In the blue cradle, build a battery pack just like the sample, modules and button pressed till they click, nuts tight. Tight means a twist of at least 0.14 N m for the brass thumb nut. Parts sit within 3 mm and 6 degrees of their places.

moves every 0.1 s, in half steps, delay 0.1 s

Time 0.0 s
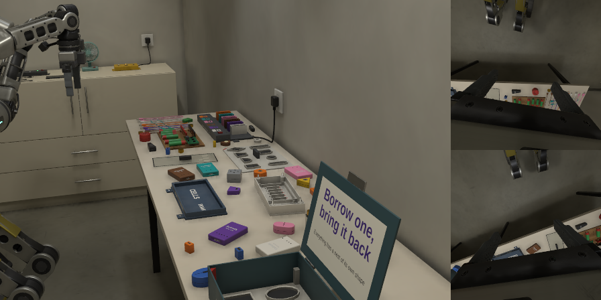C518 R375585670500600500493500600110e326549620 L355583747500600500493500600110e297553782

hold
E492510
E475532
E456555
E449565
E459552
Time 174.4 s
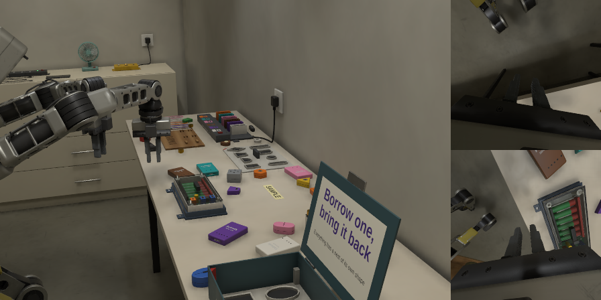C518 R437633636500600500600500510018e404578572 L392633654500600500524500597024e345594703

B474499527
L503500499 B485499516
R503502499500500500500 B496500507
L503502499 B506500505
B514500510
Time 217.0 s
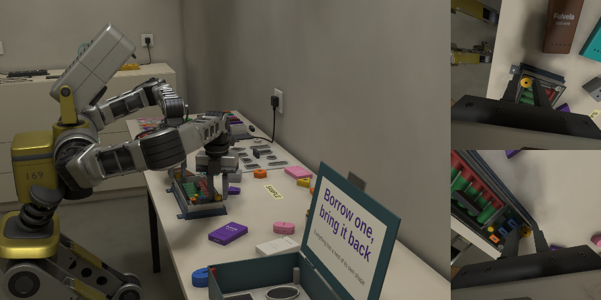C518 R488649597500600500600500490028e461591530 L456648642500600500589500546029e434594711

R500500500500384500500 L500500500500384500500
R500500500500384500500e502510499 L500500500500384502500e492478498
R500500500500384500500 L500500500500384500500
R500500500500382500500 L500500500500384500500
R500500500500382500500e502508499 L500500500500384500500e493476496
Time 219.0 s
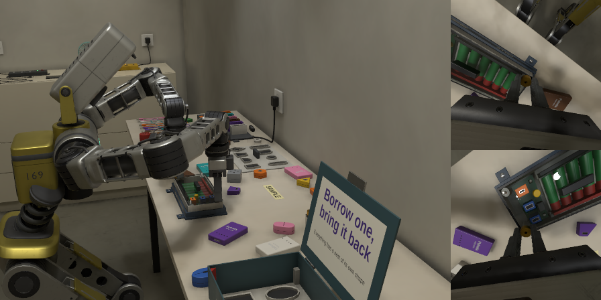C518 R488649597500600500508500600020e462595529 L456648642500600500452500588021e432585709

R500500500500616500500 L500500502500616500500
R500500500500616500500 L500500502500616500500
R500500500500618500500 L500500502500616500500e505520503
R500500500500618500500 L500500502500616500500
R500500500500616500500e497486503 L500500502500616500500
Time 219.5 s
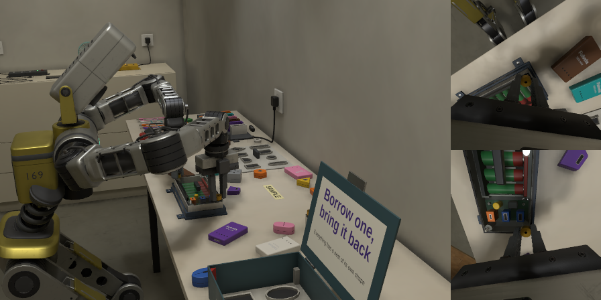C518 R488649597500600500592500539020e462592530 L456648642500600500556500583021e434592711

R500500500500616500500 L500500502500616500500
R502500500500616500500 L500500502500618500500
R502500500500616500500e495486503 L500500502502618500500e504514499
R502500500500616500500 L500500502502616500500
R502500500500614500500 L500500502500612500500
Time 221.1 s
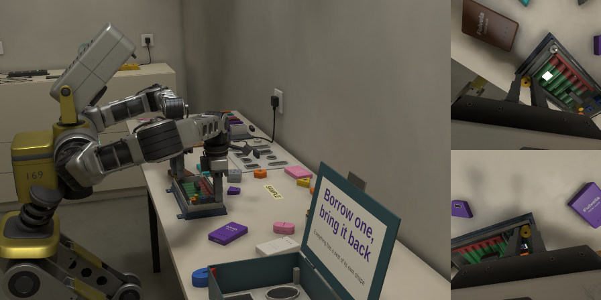C518 R488649597500600500510500400020e460586531 L456648642500600500563500422020e436601711

R502498500500592500500e495484505 L498500500500592500500e502508500
R502498500500590500500 L498500501500590500500
R502498500500574500500 L498500501500574500500
R502498500500556500500 L500500500500554502500
R500498502500532500500 L500500500500532502500
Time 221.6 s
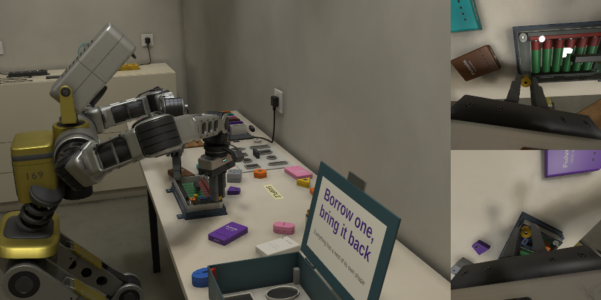C518 R488649596500600500439500421021e459583532 L456648642501600500492500400020e436604711

L500500500500512500500
hold
hold
R501500502500500500510 L500500502500502500510
R501500502500500500509
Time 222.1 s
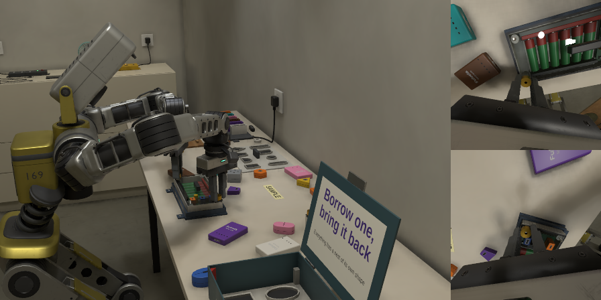C518 R488649596500600500428499430021e459582532 L456648642500600500479500402020e437605711

hold
hold
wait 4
R498500500
hold
hold
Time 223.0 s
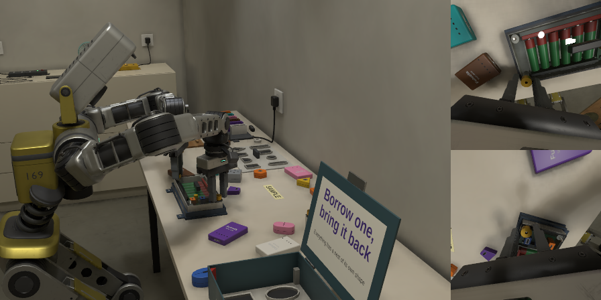C518 R488649597500600500428499430030e459582532 L456648642500600500478500402030e437605711

hold
R500500500500514498482
R500500500500528498500
R500500500502522500500
hold
hold
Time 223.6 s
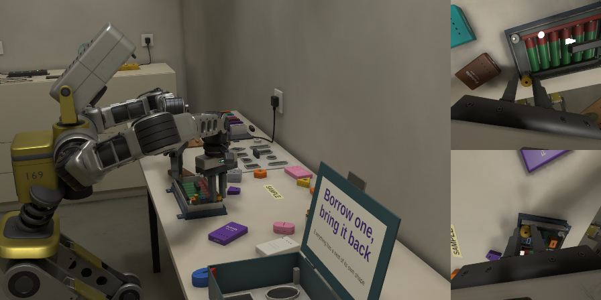C518 R488649597500600500420500440021e458582532 L456648642500600500478500402030e437605711

hold
hold
R500500500500524500500e497490505
R500500500500548500500
R500498500500558500500
R500498500500554500500
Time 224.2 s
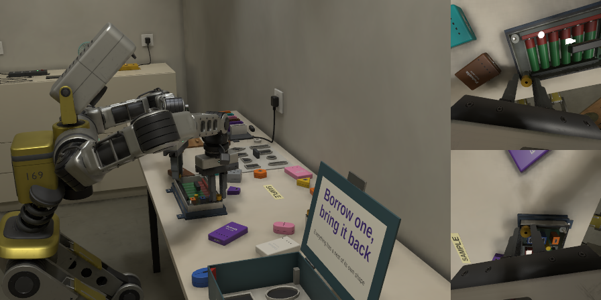C518 R488649597500600500410500456020e458581532 L456648642500600500478500402030e437605711

R500498500500536500500
hold
hold
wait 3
R501498502
hold
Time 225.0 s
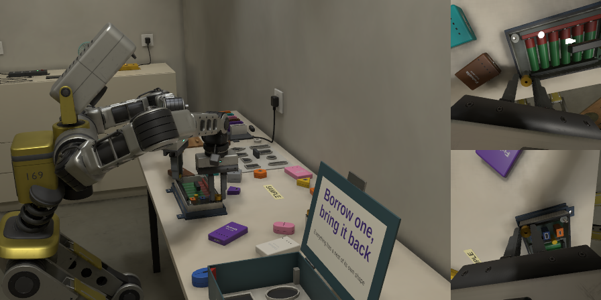C518 R488649596500600500402500480020e457580533 L456648642500600500478500402030e437605711

hold
hold
R500498500500502500510
hold
R500498500
hold
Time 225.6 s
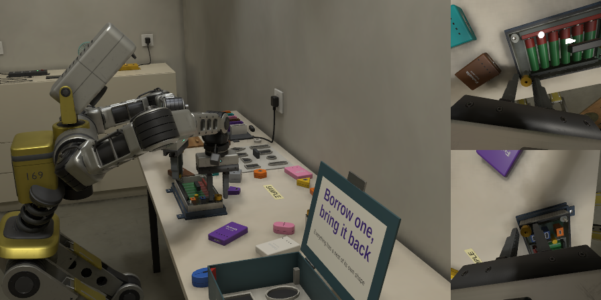C518 R488649597500600500402500480030e458580533 L456648642500600500478500402030e437605711

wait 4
R498502500
hold
hold
hold
R500486500 L500480500
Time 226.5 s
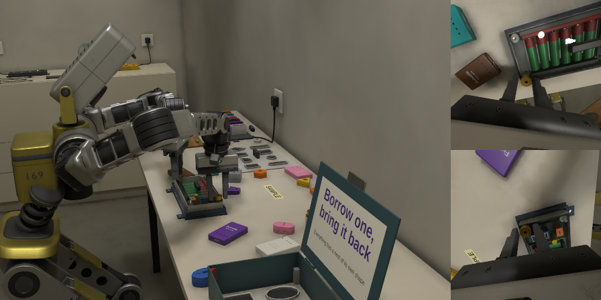C518 R488649597500600500402500480030e457580533 L456648642500600500478500402030e437605711

R501470494500498500500 L499464506500494500500
R506460466500482500500 L497466536500462500500e479474528
R510462432500462500500 L497478573500426500500
R515472405500448500500 L495488596500404500500
R517482387500440500500e456538428 L494496601502396500500
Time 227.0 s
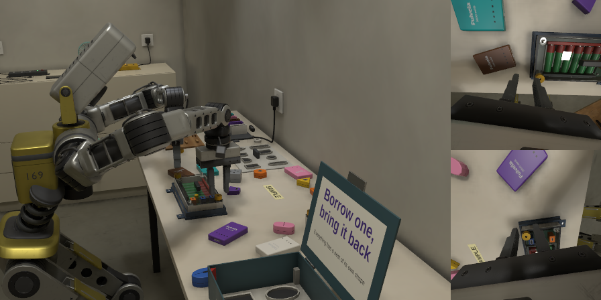C518 R490640584500600500410500457030e451583523 L456641656500600499525499403030e429600722

R516486381498436500500e451540431 L494502603502394500500
R517486381498436500500e455546440 L495502604500394500503
R518486381498436500500e460546451 L496500604500394500500
R518484381498434500500e460540460 L496500604501394502500
R517484381498434500500e465536467 L494500603501394502500
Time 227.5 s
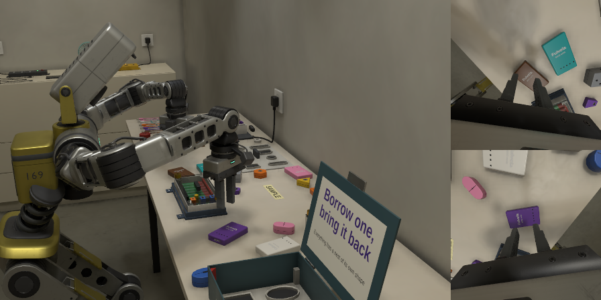C518 R494636555500600500445500417030e441592509 L454642681500600500592500460033e413601736

R517486387498438500500e471532475 L495502604500394500500
R514490407498450500500e483520486 L496500604500394498500
R511492431498464500500 L496500604502396500500
R508494459498478500500 L496500604502396500500
R505496481498488500500 L495502604500394500500
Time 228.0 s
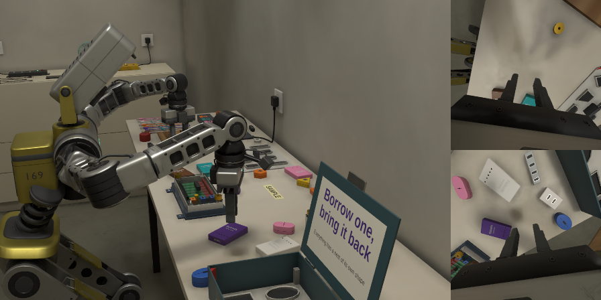C518 R498633530500600500487500401030e434600503 L453642710500600500583500555033e394603746

L496502604500394500500e454504512
L495502599500398500500e463500508
L495512581502416500500
L496526559502440500500
L499526531500468500500
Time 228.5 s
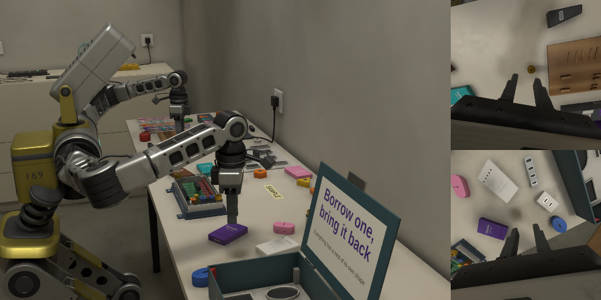C518 R498633529500600500491500400030e434600503 L451644735500600500509500600033e383605749

L500516510500490500500
L500508500
hold
L500500500
hold
L500502500
L500510498
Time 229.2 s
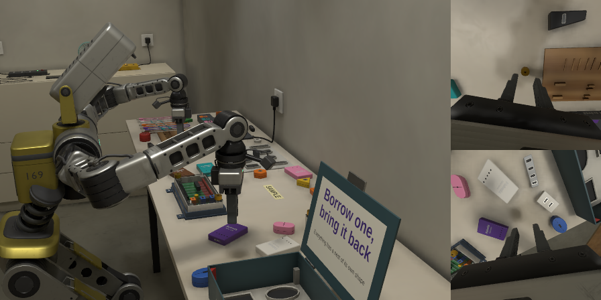C518 R498633529500600500491500400030e434600503 L451647737500600500501500600033e382607749

L500522498
L499536498
L499546498
L499540498
L500526500
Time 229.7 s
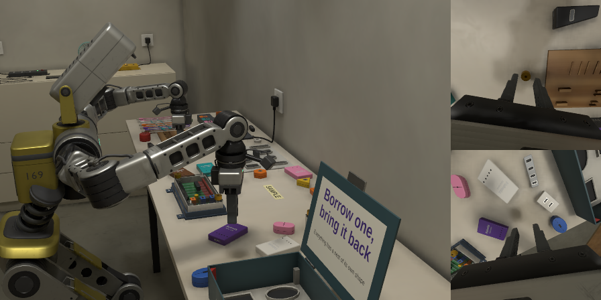C518 R498633529500600500491500400030e434600503 L451654737500600500501500600033e381609749

L500516500
L500508500
L500504500
hold
hold
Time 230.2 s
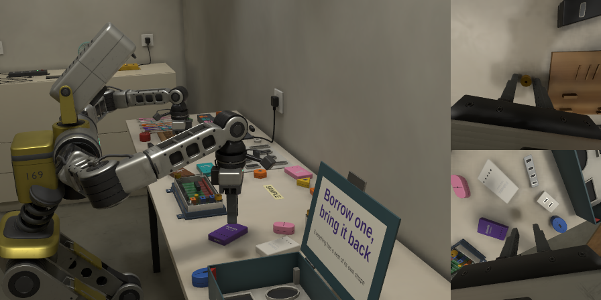C518 R498633529500600500491500400030e434600503 L451659737500600500501500600033e380610749

hold
L500500500500500500467
hold
hold
hold
L500490500
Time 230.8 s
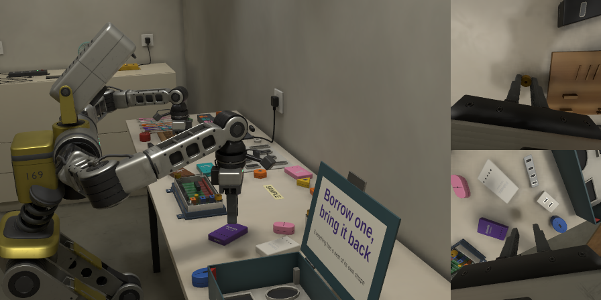C518 R498633529500600500491500400030e434600503 L451659737500600500501500600020e380610749

L500474500
L500444500
L500412500
L500400500e514468495
L500412498e518470494
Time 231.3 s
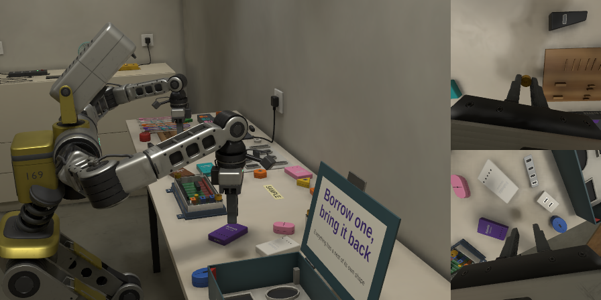C518 R498633529500600500491500400030e434600503 L451644737500600500501500600020e381607749

L500438500e514478495
L500466500
L500486500
hold
hold
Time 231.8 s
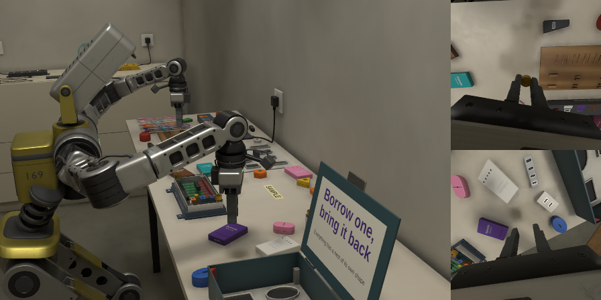C518 R498633529500600500491500400030e434600503 L451632737500600500501500600020e384602748

B501500501
B509500511
B524500526
L501502502 B536501538
R505502504 B537502539
B526501528
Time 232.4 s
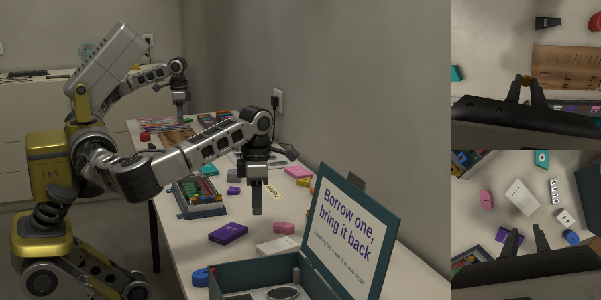C518 R519633545500600500500500400030e458600513 L451633748500600500491500600020e384602752

B511500514
R496500494 L499496497 B500500512
B497500525
R499498502 B498500543
L499502502 B499500556
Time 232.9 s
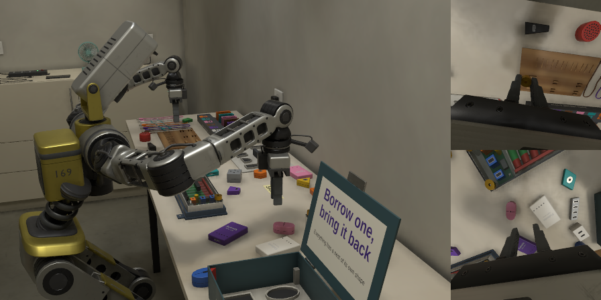C518 R526633556500600500508500400030e466600518 L444632753500600500484500599020e379602753

R501500503 L497502501 B499500564
B500500568
B500500567
B500500560
B499500550
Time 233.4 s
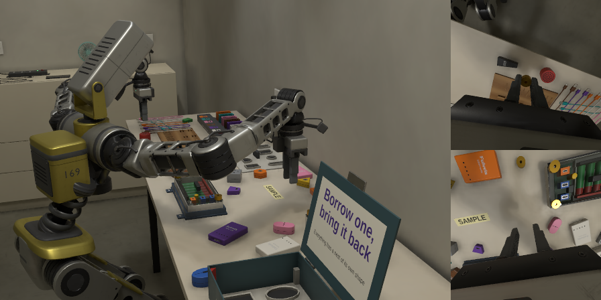C518 R538633591500600500532500405030e488600540 L411633763500600500460500592020e348602747

B499500536
L501498498 B500500520
R500500497 L503498500
hold
hold
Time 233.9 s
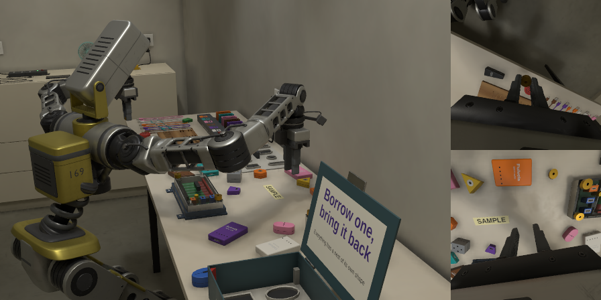C518 R540633605500600500540500409030e497600552 L398632764500600500452500588020e334602741

hold
hold
R510504495500490500500
R524508492500474500500
R545514484500452500500
R563518476500434500500
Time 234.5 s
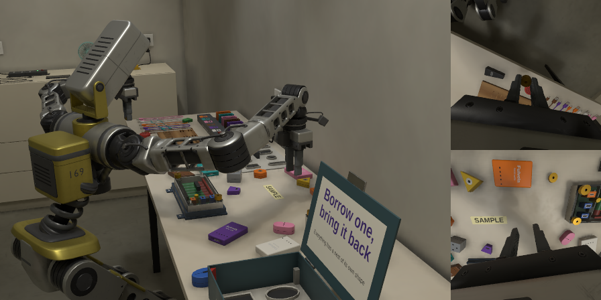C518 R543634604500600500548500412030e497600552 L398632764500600500452500588020e334602741

R577522473500420500500
R582524470500412500503
R584526471500410500500
R580526473501414499500
R559532478500436497500
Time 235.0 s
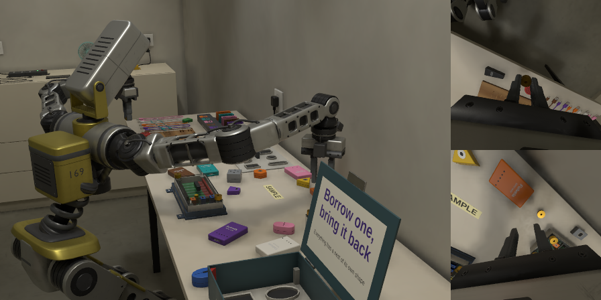C518 R565641596499600500597501475033e503597564 L398632764500600500452500588020e334602741

R533536487500462497500
R515528495
R506516500500496500500
hold
R500502500
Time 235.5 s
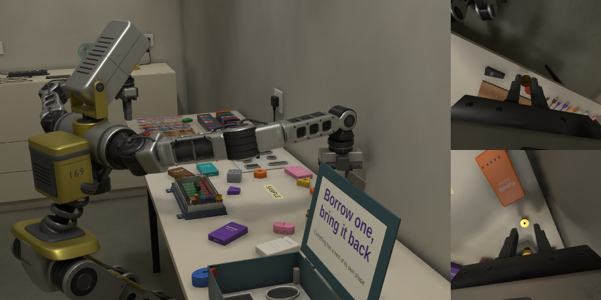C518 R572647593500600500600500500033e505599567 L398632764500600500452500588020e334602741

hold
hold
R499510499
R496522499
R496538499
R496546499
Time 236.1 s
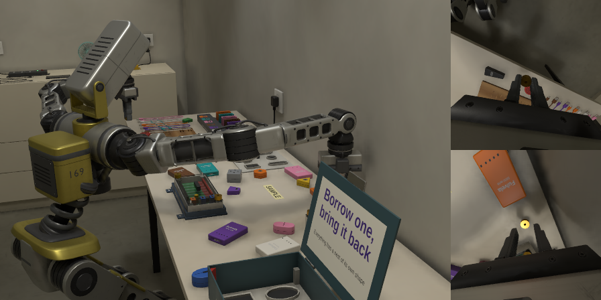C518 R571651593500600500600500500033e505600565 L398632764500600500452500588020e334602741

R499540499
R500526500
R500516500
R500508500
R500504500
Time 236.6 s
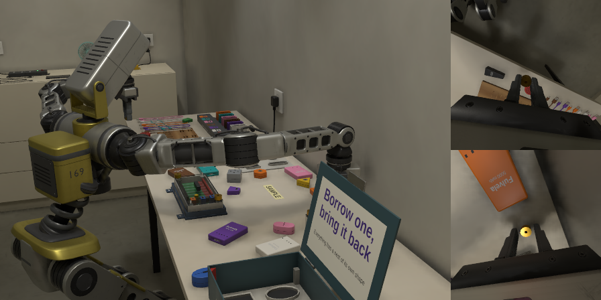C518 R571659593500600500600500500033e505603564 L398632764500600500452500588020e334602741

hold
hold
hold
R499500499500500500467
hold
hold
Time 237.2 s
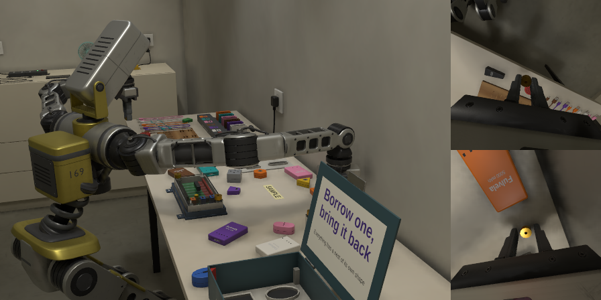C518 R571659593500600500600500500029e505603564 L398632764500600500452500588020e334602741

hold
R501492501
R501478501
R496454502
R485428505
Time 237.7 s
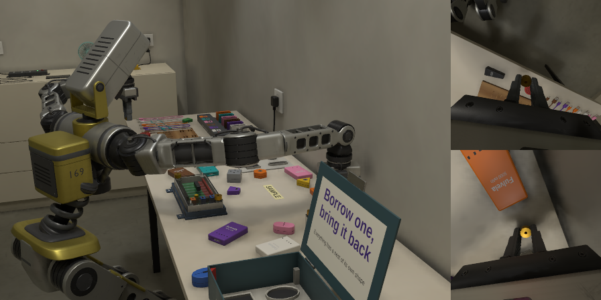C518 R571656593500600500600500500021e505602564 L398632764500600500452500588020e334602741

R462420514
R432432527
R408450535
R400458538
R411466535
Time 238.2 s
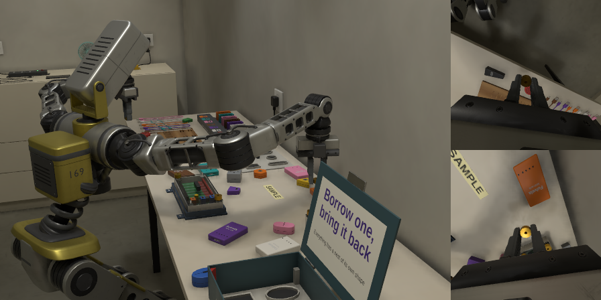C518 R554638599501600500600499500021e500600556 L398632764500600500452500588020e334602741

R430476525
R454484517
R475492510
R490496505
hold
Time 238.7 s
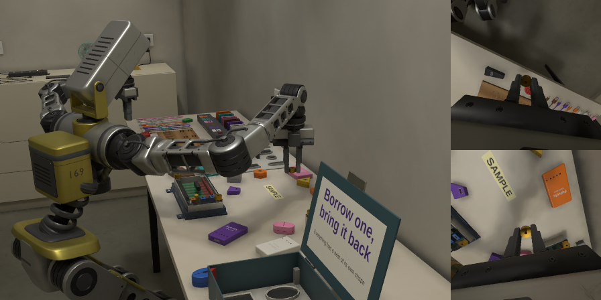C518 R541633605500600500600500500021e498602552 L398632764500600500452500588020e334602741

hold
hold
hold
R501502501
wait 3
B500500497
B498500489
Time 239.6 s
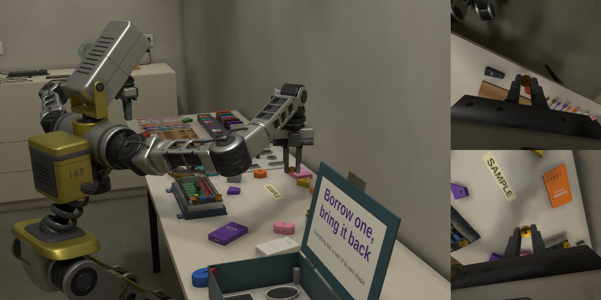C518 R541633605500600500600500500021e498602552 L398632764500600500452500588020e334602741

B497500478
L501498499 B495500467
B493500457
R500498497 B492500447
L501500498 B491501438
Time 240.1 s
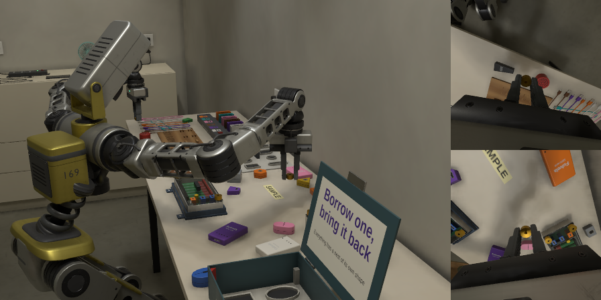C518 R537633589500600500600500490021e489602540 L410632761500600500461500592020e344602744

L503500499 B490501432
R498500499 B489501427
B489501424
B488501423
R500500500 B488501423
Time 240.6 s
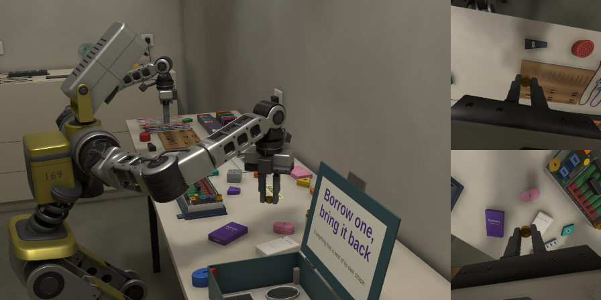C518 R518633548500600500594500465021e459602514 L441632747500600500486500599020e373602749

L500500500 B489500424
B490500428
B490501434
B491501441
B492500449
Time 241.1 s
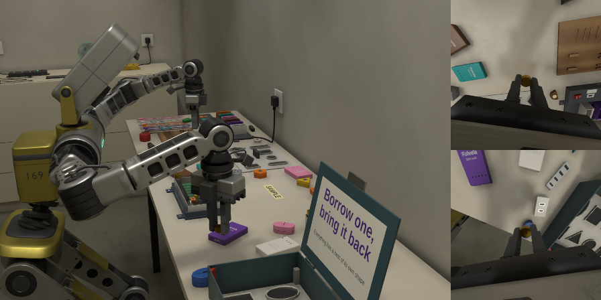C518 R484633509500600501579500438021e415602493 L470632722500600500516500599020e408602743

R502500502 L500500500 B494500458
B496500469
L498500502 B497500480
R502500502
R502500502 L498500502
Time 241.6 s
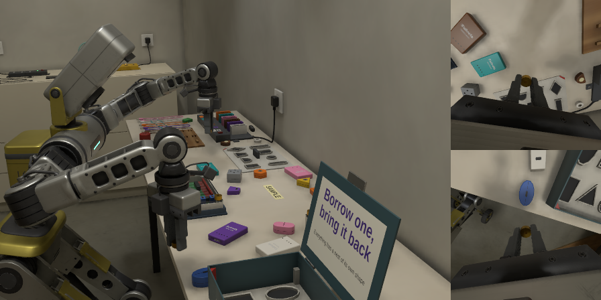C518 R468633497500600500571500429021e400602489 L480632710500600500528500596020e418602739

hold
hold
hold
L499502484500486500500
L497504462500468500500
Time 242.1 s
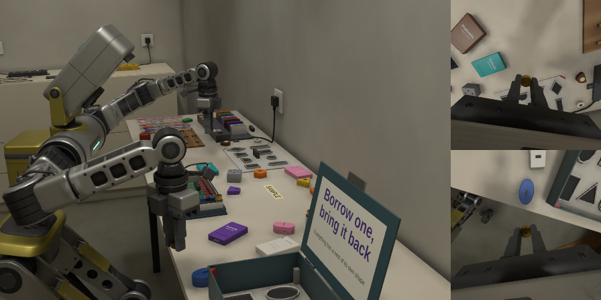C518 R468633497500600500571500429021e401602489 L479632710500600500528500596020e418602739

L495504428500444500500
L494508400500422500500e533484479
L491510384500408500500e535460471
L491508380498404500500e534438461
L491508380498402500500e540440452
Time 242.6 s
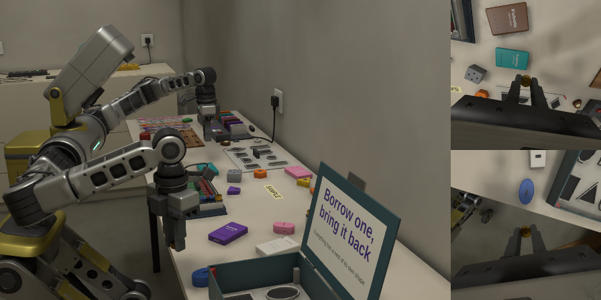C518 R468633497500600500571500429021e400602489 L478634689500600501471499596020e425598734

L491510382498402500500e548454444
L491510380498400500500e552460436
L491510378498400500500e551462426
L492520398500416500500
L495530428500440500500
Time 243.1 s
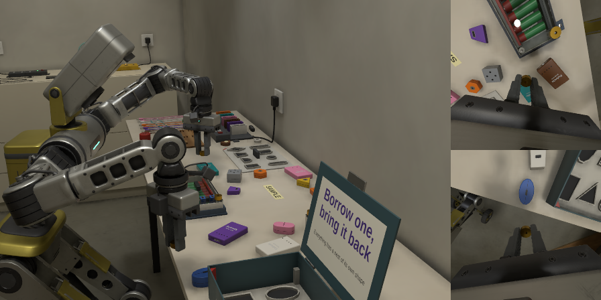C518 R468633497500600500571500429021e400602489 L475637657500600500406500535020e438584718

L499528462498466500500
L500518488
L500508500
hold
L500500500
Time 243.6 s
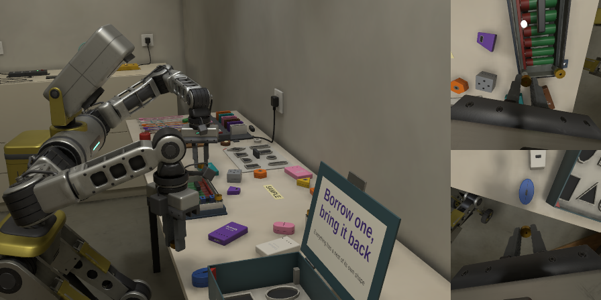C518 R468633497500600500571500429021e401602489 L475643647500600500400500507020e442584711

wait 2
R500500512500488500500
R501500526500474500500
R500502552500450500500
R501504576500424500500
R502504592500408500500
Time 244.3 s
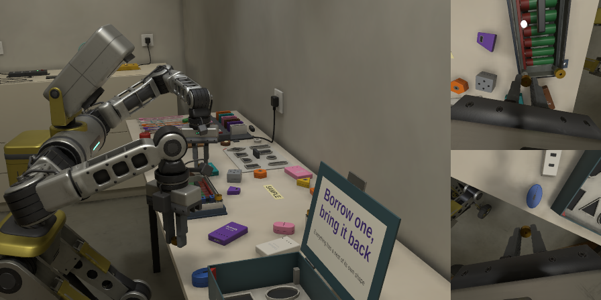C518 R468633503500600500584500445021e401602489 L475643647500600500400500507020e442584711

R502504598500402500500e522478509
R502504600500400500500
R500504600500398500500
R500506600502398500500
R502504600502400500500e543472524
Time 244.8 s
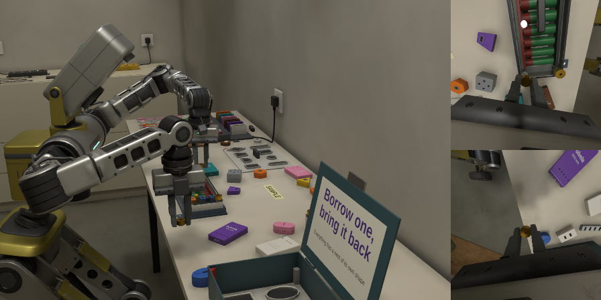C518 R469635529500600499594500533021e409597493 L475643647500600500400500507020e443584711

R502504600500400500500e549466532 L500500500
R502504600500398500500
R502504600500398502500
R502506600500400500500
R502506600502400500500e558482550
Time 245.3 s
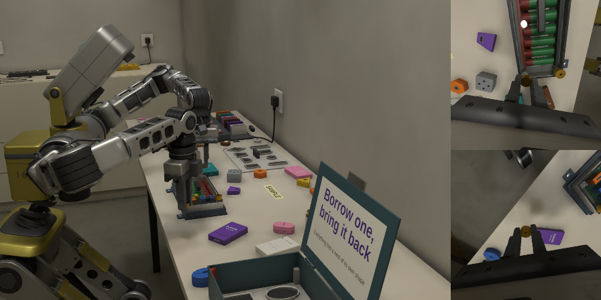C518 R469636559500600499517501598021e427589504 L475643647500600500400500507020e443584711

R500504598502398500500e558482558
R502504598500398500500e561488564
R502506598500400500500e559496568
R501514582500418500500e548504558
R500526558502442500500e534510541
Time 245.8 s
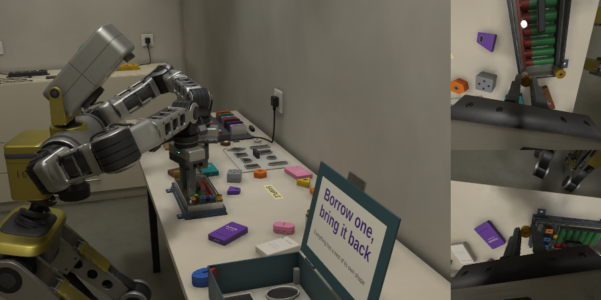C518 R469638584500600499437500577021e440586518 L475643647500600500400500507020e443584711

R501526530502468500500
R500518510
R500508500
R500504498
hold
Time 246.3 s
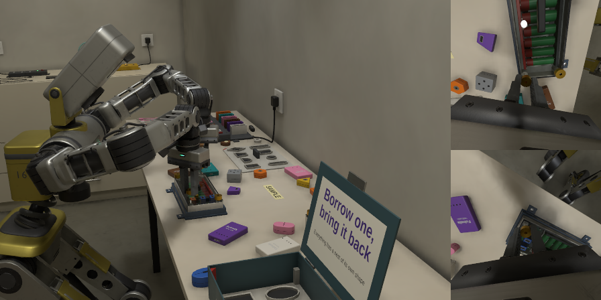C518 R469643592500600500418500557021e445588524 L475643647500600500400500507020e443584711

hold
R500506500500506500500 L502504502500490500500
R500514502500512500500 L504508504500482500500
R500522502 L502514504500486500500
R500524500 L500518502
